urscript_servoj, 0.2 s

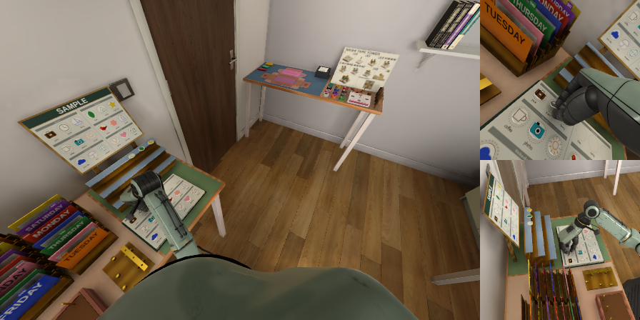R joints -4 16 113 18 -96 -24, 607 116 37, 0 0 -100, 82 57 1, 0, tips 20 42 149, 22 69 150, 8 53 90, -13 48 80. Torso joints 544. Base. Camera 94 -45 722, 55 -38 -75, -57 -82 0
servoj([-0.0665, 0.2836, 1.9768, 0.3185, -1.6766, -0.4114])
rq_move(255)
set_thumb([0.020, 0.042, 0.149])
set_index([0.022, 0.069, 0.150])
set_middle([0.008, 0.053, 0.090])
set_ring([-0.013, 0.048, 0.080])
set_torso([0.544])
set_base([0.000, 0.000, 0.0000])

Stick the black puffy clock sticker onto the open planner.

servoj([-0.0669, 0.2852, 1.9714, 0.3092, -1.6953, -0.4124])
rq_move(246)
set_thumb([0.020, 0.038, 0.149])
set_index([0.021, 0.074, 0.150])
set_base([0.000, 0.000, -0.0001])
